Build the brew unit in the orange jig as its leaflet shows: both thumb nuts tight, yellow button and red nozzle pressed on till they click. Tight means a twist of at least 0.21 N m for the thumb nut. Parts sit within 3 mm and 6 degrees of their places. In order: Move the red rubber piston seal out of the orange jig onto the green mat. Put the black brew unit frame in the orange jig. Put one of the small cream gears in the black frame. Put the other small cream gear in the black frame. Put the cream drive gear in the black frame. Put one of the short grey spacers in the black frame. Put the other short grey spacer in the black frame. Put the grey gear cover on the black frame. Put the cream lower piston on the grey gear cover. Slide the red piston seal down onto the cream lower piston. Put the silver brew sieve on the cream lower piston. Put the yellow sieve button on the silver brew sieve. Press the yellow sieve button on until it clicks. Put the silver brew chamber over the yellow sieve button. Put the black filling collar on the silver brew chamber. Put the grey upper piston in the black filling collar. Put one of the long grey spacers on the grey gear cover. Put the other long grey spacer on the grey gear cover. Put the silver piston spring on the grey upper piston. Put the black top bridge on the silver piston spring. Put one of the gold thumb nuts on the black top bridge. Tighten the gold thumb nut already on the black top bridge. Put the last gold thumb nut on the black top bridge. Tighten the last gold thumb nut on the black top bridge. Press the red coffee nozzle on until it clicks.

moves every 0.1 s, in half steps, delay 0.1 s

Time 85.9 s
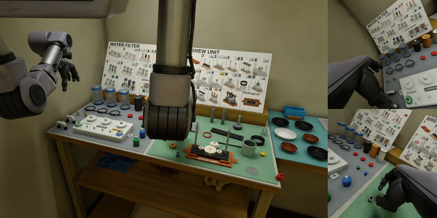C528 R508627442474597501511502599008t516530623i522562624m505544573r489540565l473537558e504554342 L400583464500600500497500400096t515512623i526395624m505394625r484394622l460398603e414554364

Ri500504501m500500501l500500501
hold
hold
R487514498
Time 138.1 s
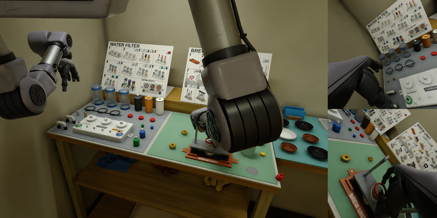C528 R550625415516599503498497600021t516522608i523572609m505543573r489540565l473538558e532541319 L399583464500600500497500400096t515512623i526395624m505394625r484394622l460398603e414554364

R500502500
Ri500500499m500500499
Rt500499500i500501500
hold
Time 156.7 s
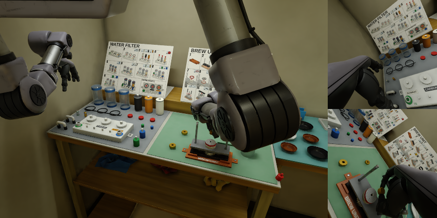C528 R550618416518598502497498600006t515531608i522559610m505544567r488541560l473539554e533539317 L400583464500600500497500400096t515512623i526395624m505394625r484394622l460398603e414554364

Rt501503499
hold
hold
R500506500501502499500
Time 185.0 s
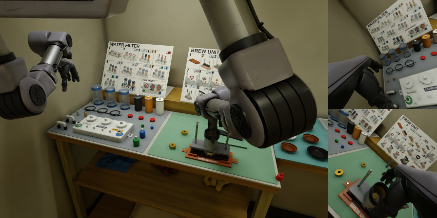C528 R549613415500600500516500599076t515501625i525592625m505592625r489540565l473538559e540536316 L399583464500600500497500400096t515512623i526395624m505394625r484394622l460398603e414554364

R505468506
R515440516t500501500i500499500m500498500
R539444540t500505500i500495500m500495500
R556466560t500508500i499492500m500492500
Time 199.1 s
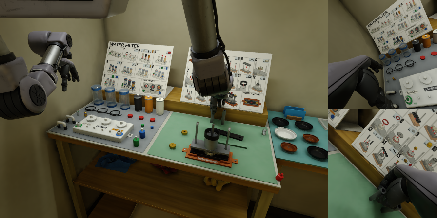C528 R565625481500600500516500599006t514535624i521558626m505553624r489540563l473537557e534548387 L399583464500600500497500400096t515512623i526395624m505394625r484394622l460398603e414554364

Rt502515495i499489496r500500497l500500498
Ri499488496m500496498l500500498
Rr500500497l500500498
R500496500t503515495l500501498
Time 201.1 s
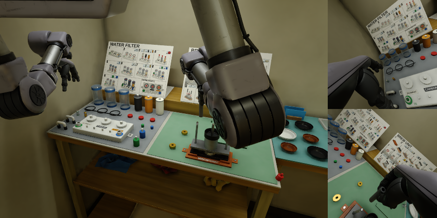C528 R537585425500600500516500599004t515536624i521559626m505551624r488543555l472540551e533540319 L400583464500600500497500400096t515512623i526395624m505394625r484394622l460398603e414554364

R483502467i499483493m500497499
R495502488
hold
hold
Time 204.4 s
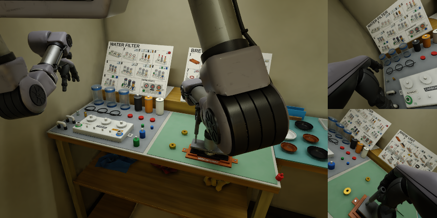C528 R535605420493600507516494599004t514536624i521559626m505552624r488543555l472540551e528539314 L399583464500600500497500400096t515512623i526395624m505394625r484394622l460398603e414554364

R500538500
R501522501
R500512500t503514495i499486495
Rt501505499i500495499m500499500
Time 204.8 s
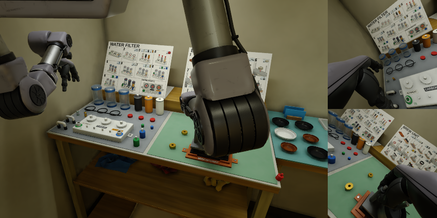C528 R535613420493600507516494599004t514536624i521559626m505552624r488543555l472540551e525541316 L399583464500600500497500400096t515512623i526395624m505394625r484394622l460398603e414554364

Rt500499500i500501500m500501500
hold
Ri500501500m500502500
Rt500499500
Rt500497499i500502499m500504500
Rt500493500i501506499m500511500r500499503l500499502
Rt501493500i501507499m500512500r500499505l501498505
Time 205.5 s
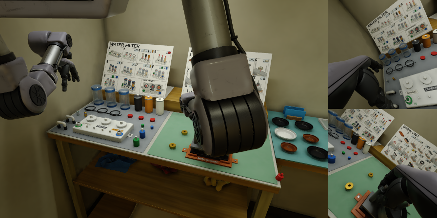C528 R535613420494600507516494599012t514532624i522562626m505556624r488543556l472540551e525541316 L399583464500600500497500400096t515512623i526395624m505394625r484394622l460398603e414554364

Rt501496501i500504500m500509501r500499505l501498506
Rr500499506l500499505
Rr500499505l500500504
Rr500499504
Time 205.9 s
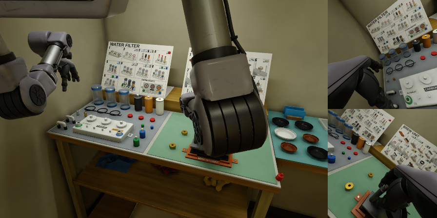C528 R535613420494600507516494599025t515527625i522567625m505567625r489541563l473538557e525541316 L399583464500600500497500400096t515512623i526395624m505394625r484394622l460398603e414554364

hold
hold
R500466500
R501430501
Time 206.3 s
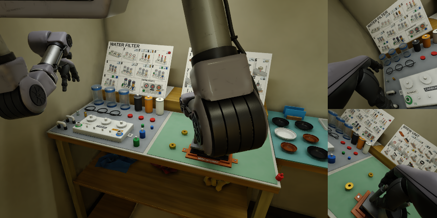C528 R535610420493600508516494599025t515527625i522567625m505567625r489540566l473538559e526540315 L399583464500600500497500400096t515512623i526395624m505394625r484394622l460398603e414554364

R508412509
R518412522499504501500
R538432547497508500500
R555462569497512497500
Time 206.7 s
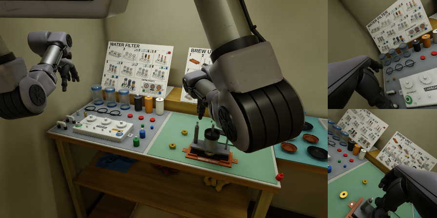C528 R540593425494600507519495598025t515527625i522567625m505567625r489540566l473538559e539536317 L400583464500600500497500400096t515512623i526395624m505394625r484394622l460398603e414554364

R563480580497514497500
R565490582497514497500
R567502582496516496500
R565514582496516496500
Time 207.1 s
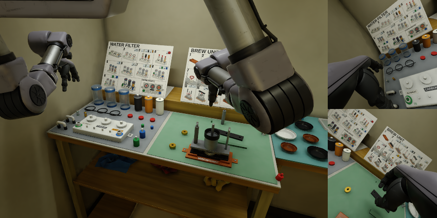C528 R554590442496600505529497596025t515527625i522567625m505567625r489540566l473538559e550540335 L400583464500600500497500400096t515512623i526395624m505394625r484394622l460398603e414554364

R561526577497514497500
R561536575497514497500
R558548572497514497500
R554556570497512497500
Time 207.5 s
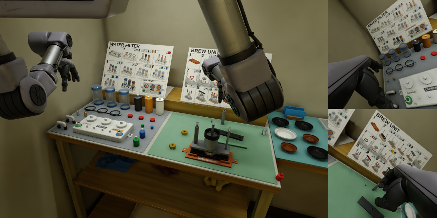C528 R567598459498600502539499592025t515527625i522567625m505567625r489540566l473538559e548546354 L400583464500600500497500400096t515512623i526395624m505394625r484394622l460398603e414554364

R554560570497512497500
R553562566499512496500
R540560553499510496500
R528556537499506496500
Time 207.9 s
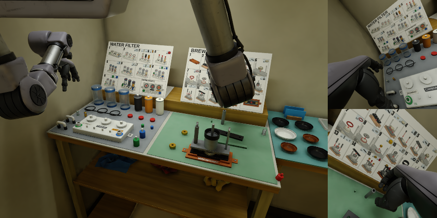C528 R579611473499600500547500588025t515527625i522567625m505567625r489540566l473538559e543548375 L400583464500600500497500400096t515512623i526395624m505394625r484394622l460398603e414554364

R512536519
hold
hold
R499502499500500500500
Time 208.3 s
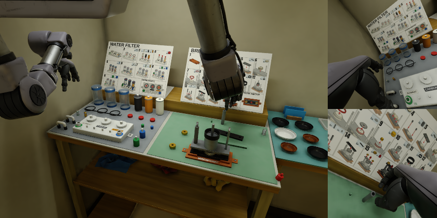C528 R580615475500600500548500588025t515527625i522567625m505567625r489540566l473538559e541548380 L399583464500600500497500400096t515512623i526395624m505394625r484394622l460398603e414554364

hold
hold
R490514504
R483526511
R484530509
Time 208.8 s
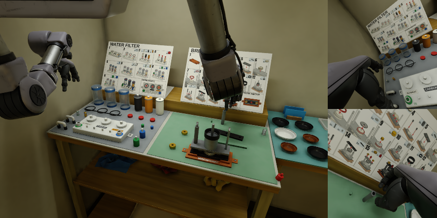C528 R579617476500600500548500588025t515527625i522567625m505567625r489540566l473538559e539548382 L400583464500600500497500400096t515512623i526395624m505394625r484394622l460398603e414554364

R496528501
R501528499
R500526500
R500516500
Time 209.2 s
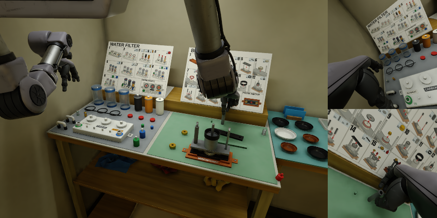C528 R578623477500600500548500588025t515527625i522567625m505567625r489540566l473538559e537548385 L399583464500600500497500400096t515512623i526395624m505394625r484394622l460398603e414554364

R500508500
hold
R500500500
Rt500503500i500498500m500498500
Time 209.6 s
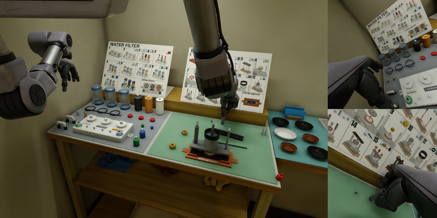C528 R578625477500600500548500588025t515527625i522567625m505567625r489540566l473538559e536548385 L400583464500600500497500400096t515512623i526395624m505394625r484394622l460398603e414554364

Rt500506500i500495500m500495500
Rt500506500i500495500
Rt500506500i499495500m500495500
Rt500505500i499495500m500495500
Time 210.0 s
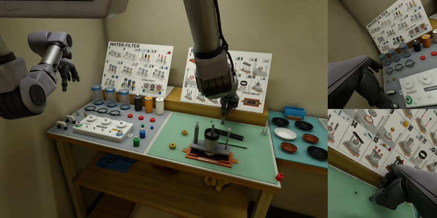C528 R578625477500600500548500588015t515532625i522562625m505562625r489540566l473538559e536548385 L399583464500600500497500400096t515512623i526395624m505394625r484394622l460398603e414554364

Rt500505500i499494500m500495500
Rt500501500i500498500m500495500
Rt501509497i500496498m500497498
Rt502518494i499493497m500495497r500500497l500500498
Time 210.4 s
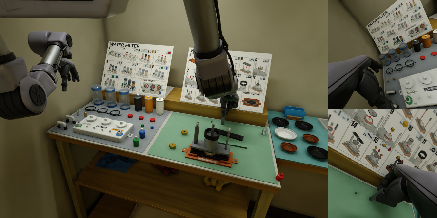C528 R578625477500600500548500588010t515534625i521559626m505558626r489540566l473538559e536548385 L400583464500600500497500400096t515512623i526395624m505394625r484394622l460398603e414554364

Rt503524490i499490496m500492495
Rt503522491i499489496r500500497l500500497
Ri499488496m500490496r500500497
Rm500490495l500500498
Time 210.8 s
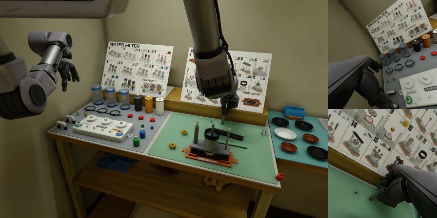C528 R578625476500600500548500588006t515538624i522559625m505558625r489540562l473538556e536548385 L399583464500600500497500400096t515512623i526395624m505394625r484394622l460398603e414554364

Rr500500497l500500498
hold
R500496500i499487495r500501497l500501498
R500480500
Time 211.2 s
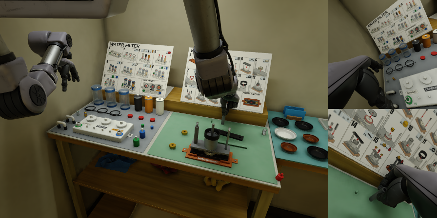C528 R578625477500600500548500588006t515538624i522559626m505558625r489540559l473538554e536548385 L399583464500600500497500400096t515512623i526395624m505394625r484394622l460398603e414554364

R500460497r500501498l500501498
R497442481500502500500
R490434460500504500500
R483440431499506501500r500501499l500501499
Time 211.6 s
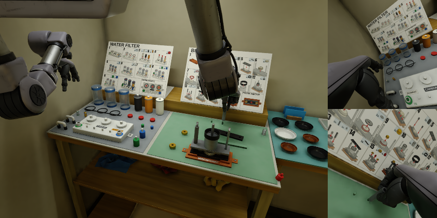C528 R577615474500600500549500587006t515537624i521559625m505558625r488542557l472539552e540549375 L400583464500600500497500400096t515512623i526395624m505394625r484394622l460398603e414554364

R481450411499506501500
R479452400500506500500
R477454399499508501500
R476454400499508501500
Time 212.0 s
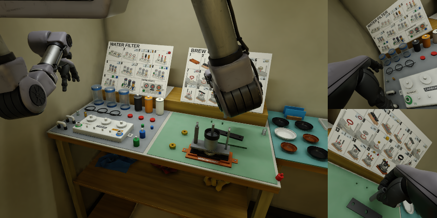C528 R573603455501600500553499585006t515537624i521559625m505558625r488542556l472540551e547546350 L399583464500600500497500400096t515512623i526395624m505394625r484394622l460398603e414554364

R479454400499508501500
R479456400499508501500
R477452399499506501500
R477454399499506501500
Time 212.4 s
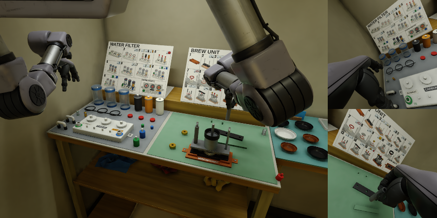C528 R568593433501600500558500581006t515537624i521559625m505558625r488542556l472540551e558532329 L400583464500600500497500400096t515512623i526395624m505394625r484394622l460398603e414554364

R478456403499508501500
R481474417500506503500
R484490436500504503500
R490500463
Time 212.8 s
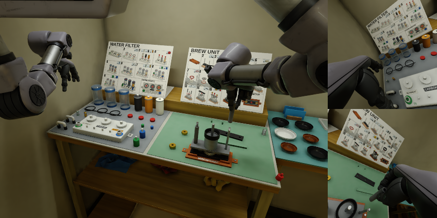C528 R564585413500600500562500578006t515537624i521559625m505558625r488542556l472540551e570511318 L400583464500600500497500400096t515512623i526395624m505394625r484394622l460398603e414554364

hold
hold
hold
hold
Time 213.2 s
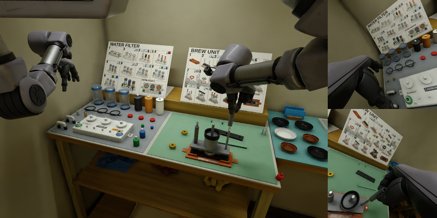C528 R563585411500600500563500578006t515537624i521559625m505558625r488542556l472540551e570509317 L399583464500600500497500400096t515512623i526395624m505394625r484394622l460398603e414554364

hold
R500508497506502497500
R499514493510502493500
R496516493509500495500
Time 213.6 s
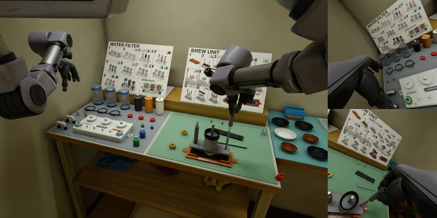C528 R563587410502600503563496577006t515537624i521559625m505558625r488542556l472540551e565513313 L400583464500600500497500400096t515512623i526395624m505394625r484394622l460398603e414554364

R497514497
R500508500
hold
hold
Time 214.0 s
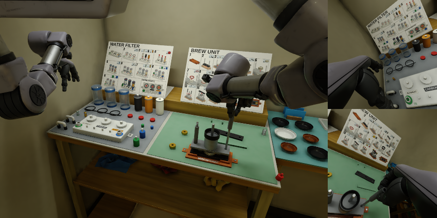C528 R562589410503600505563494578006t515537624i521559625m505558625r488542556l472540551e561516311 L399583464500600500497500400096t515512623i526395624m505394625r484394622l460398603e414554364

hold
hold
R500520500
R503540500
R499554501
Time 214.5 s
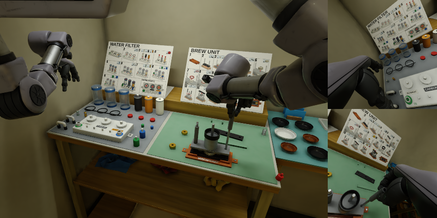C528 R563592410503600505563494578006t515537624i521559625m505558625r488542556l472540551e556520311 L400583464500600500497500400096t515512623i526395624m505394625r484394622l460398603e414554364

R500562500
R499566499
R500564500
R500552500
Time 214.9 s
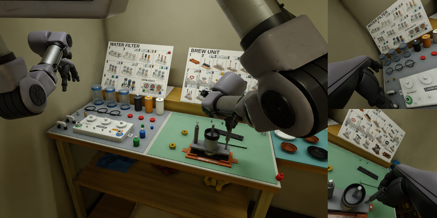C528 R562605410503600505563494578006t515537624i521559625m505558625r488542556l472540551e544530312 L399583464500600500497500400096t515512623i526395624m505394625r484394622l460398603e414554364

R501538499
R501522499
R501510499t502515494i499490496m500493497
Rt501505498i500497499m500498499
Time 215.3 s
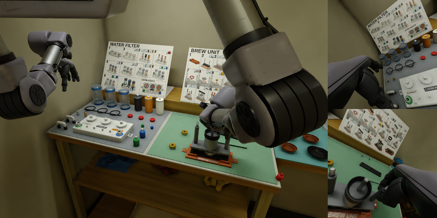C528 R562613410503600505563494578006t515537624i521559625m505558625r488542556l472540551e540533313 L399583464500600500497500400096t515512623i526395624m505394625r484394622l460398603e414554364

R500500500t500499500i500501500m500501500
hold
Ri500501500m500501500
Rt500500499i500501500m500501500
Rt500498500i500503500m500503500
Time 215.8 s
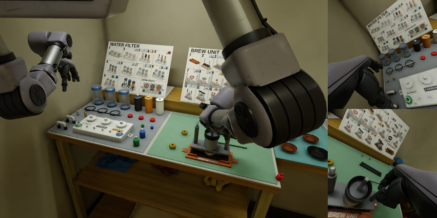C528 R562613410503600505563494578011t515535624i522561626m505560625r488542556l472540551e540533313 L400583464500600500497500400096t515512623i526395624m505394625r484394622l460398603e414554364

Rt500492500i501507500m500507500r500499503l500499502
Rt500489500i501509499m500511500r500498506l500498505
Rt500490500i501507500r500498506l501498505
Rt500495500m500504500r500499506l500499505
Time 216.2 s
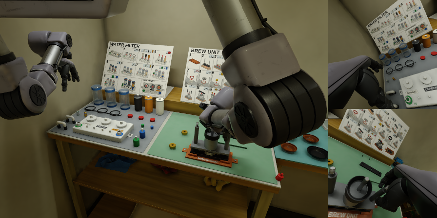C528 R562613410503600505563494578030t515525624i523570625m505570625r489540561l473538556e540533313 L399583464500600500497500400096t515512623i526395624m505394625r484394622l460398603e414554364

Rr500500504
Rr500500503l500500502
hold
Rl500500501
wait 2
R500472500
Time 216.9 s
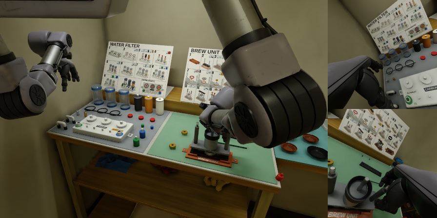C528 R562613410503600505563494578033t515523624i523571626m505571625r489540566l473538559e540533313 L399583464500600500497500400096t515512623i526395624m505394625r484394622l460398603e414554364

R500442503
R504426516
R501428534
R500452559
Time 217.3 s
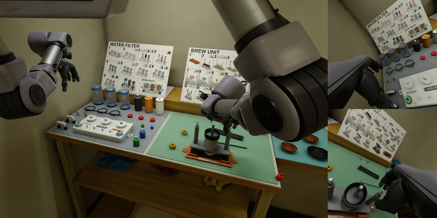C528 R563600412503600505563494578033t515523624i523571626m505571625r489540566l473538559e549528313 L400583464500600500497500400096t515512623i526395624m505394625r484394622l460398603e414554364

R501484578
R501518581
R503544574
R501554554
